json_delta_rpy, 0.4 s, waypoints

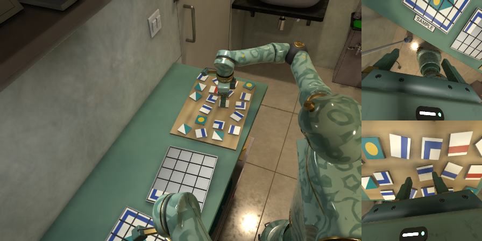R 433 -446 902, 0 0 -100, 0 -100 0, 52. L 476 250 1087, 1 0 -100, 1 -100 0, 110. Base. Camera 391 454 1801, 17 -64 -75, -98 -18 -8

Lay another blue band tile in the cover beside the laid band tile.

{"right": {"position": {"x": -3.1, "y": -9.9, "z": -4.0}, "rotation": {"roll": -0.4, "pitch": -0.2, "yaw": -1.5}}, "left": {"position": {"x": 0.4, "y": 0.4, "z": -0.3}}}
